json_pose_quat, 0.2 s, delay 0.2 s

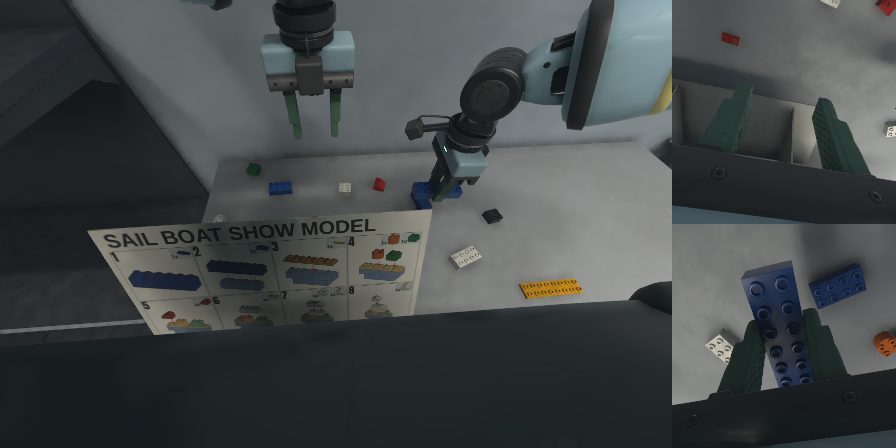R 489 -239 132, 0 -1 -100, 100 -5 0, 31. L 523 5 265, 0 -1 -100, 0 -100 1, 50. Base. Head -4 58. Camera 190 -4 497, 53 -4 -85, -7 -100 0
{"right": {"position": [0.489, -0.239, 0.132], "rotation": [0.001, 0.723, 0.691, -0.003], "gripper": 0.031}, "left": {"position": [0.523, 0.005, 0.265], "rotation": [0.005, 1.000, 0.001, -0.001], "gripper": 0.050}, "base": [0.000, 0.000, 0.000], "head": [-0.070, 1.014]}

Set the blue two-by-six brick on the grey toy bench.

{"right": {"position": [0.489, -0.240, 0.132], "rotation": [0.001, 0.723, 0.690, -0.001], "gripper": 0.000}, "left": {"position": [0.522, 0.005, 0.265], "rotation": [0.004, 1.000, 0.000, -0.001]}, "base": [0.006, 0.010, 0.085], "head": [-0.072, 1.013]}
